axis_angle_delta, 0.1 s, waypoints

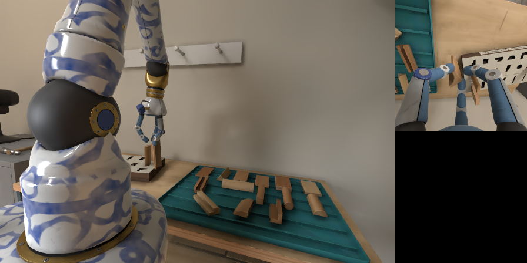R 436 133 177, 1 13 -99, 37 92 13, 23, tips 0 -23 146, 11 7 143, -19 12 146. Base. Camera -145 -261 314, 93 35 -15, 35 -93 3

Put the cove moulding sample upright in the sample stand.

position: 2.9 6.2 -0.6; rotation: 0.16 0.27 -0.95 22.1; gripper: 0.9; thumb: 0.0 0.7 -0.3; index: 0.1 0.0 0.0; middle: 0.7 -0.8 -0.4
base: 0.0 -0.1 -0.1
